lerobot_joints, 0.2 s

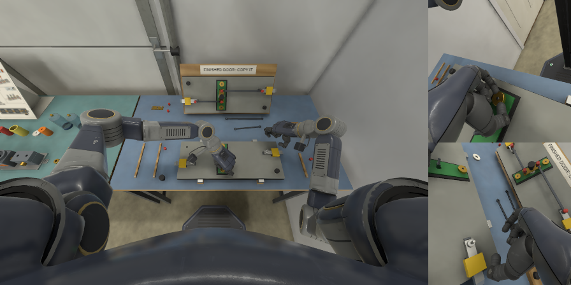R joints 69 23 -51 98 49 -90 -51, 442 -277 109, 0 0 -100, 71 70 0, 27, tips 16 18 107, 16 76 107, 7 44 74, -10 40 66, -21 39 59. L joints 18 66 -111 82 107 -52 -76, 326 -42 42, 0 0 -100, 61 79 0, 6, tips 18 -32 106, 18 -64 107, 7 -44 66, -10 -40 59, -21 -39 53. Torso joints 699. Base. Head 0 60. Camera 100 -1 693, 50 0 -87, 0 -100 0
{"right_j1.pos": 69.1, "right_j2.pos": 23.0, "right_j3.pos": -51.4, "right_j4.pos": 98.3, "right_j5.pos": 49.5, "right_j6.pos": -89.8, "right_j7.pos": -51.5, "right_grip.pos": 29, "right_thumb_x.pos": 16.3, "right_thumb_y.pos": 17.7, "right_thumb_z.pos": 106.6, "right_index_x.pos": 16.1, "right_index_y.pos": 76.4, "right_index_z.pos": 107.3, "right_middle_x.pos": 6.6, "right_middle_y.pos": 43.7, "right_middle_z.pos": 73.9, "right_ring_x.pos": -10.2, "right_ring_y.pos": 40.3, "right_ring_z.pos": 66.0, "right_little_x.pos": -21.3, "right_little_y.pos": 39.4, "right_little_z.pos": 59.4, "left_j1.pos": 17.9, "left_j2.pos": 66.4, "left_j3.pos": -110.5, "left_j4.pos": 81.8, "left_j5.pos": 106.7, "left_j6.pos": -51.7, "left_j7.pos": -75.6, "left_grip.pos": 7, "left_thumb_x.pos": 18.0, "left_thumb_y.pos": -32.2, "left_thumb_z.pos": 105.9, "left_index_x.pos": 17.7, "left_index_y.pos": -63.8, "left_index_z.pos": 107.3, "left_middle_x.pos": 6.6, "left_middle_y.pos": -43.6, "left_middle_z.pos": 66.4, "left_ring_x.pos": -9.5, "left_ring_y.pos": -39.7, "left_ring_z.pos": 59.4, "left_little_x.pos": -20.8, "left_little_y.pos": -39.2, "left_little_z.pos": 53.5, "t1.pos": 698.5, "forward.pos": 0.0, "left.pos": 0.0, "turn_left.pos": 0.0, "pan.pos": 0.0, "tilt.pos": 60.1}

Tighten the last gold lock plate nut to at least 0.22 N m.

{"right_j1.pos": 69.1, "right_j2.pos": 23.0, "right_j3.pos": -51.4, "right_j4.pos": 98.4, "right_j5.pos": 49.5, "right_j6.pos": -89.9, "right_j7.pos": -51.5, "right_grip.pos": 28, "right_thumb_x.pos": 15.5, "right_thumb_y.pos": 17.4, "right_thumb_z.pos": 105.8, "right_index_x.pos": 15.7, "right_index_y.pos": 76.5, "right_index_z.pos": 107.3, "right_middle_x.pos": 6.6, "right_middle_y.pos": 43.7, "right_middle_z.pos": 74.0, "right_ring_x.pos": -10.2, "right_ring_y.pos": 40.3, "right_ring_z.pos": 66.1, "right_little_x.pos": -21.0, "right_little_y.pos": 39.5, "right_little_z.pos": 59.4, "left_j1.pos": 7.0, "left_j2.pos": 66.9, "left_j3.pos": -106.3, "left_j4.pos": 70.5, "left_j5.pos": 112.0, "left_j6.pos": -69.3, "left_j7.pos": -99.6, "left_grip.pos": 0, "left_thumb_x.pos": 20.3, "left_thumb_y.pos": -54.1, "left_thumb_z.pos": 93.4, "left_index_x.pos": 22.6, "left_index_y.pos": -41.2, "left_index_z.pos": 93.9, "left_middle_x.pos": 6.6, "left_middle_y.pos": -43.5, "left_middle_z.pos": 64.8, "left_ring_x.pos": -9.6, "left_ring_y.pos": -40.3, "left_ring_z.pos": 57.6, "left_little_x.pos": -20.6, "left_little_y.pos": -40.1, "left_little_z.pos": 51.9, "t1.pos": 698.3, "forward.pos": 0.2, "left.pos": 0.1, "turn_left.pos": 0.0, "pan.pos": 0.1, "tilt.pos": 60.0}
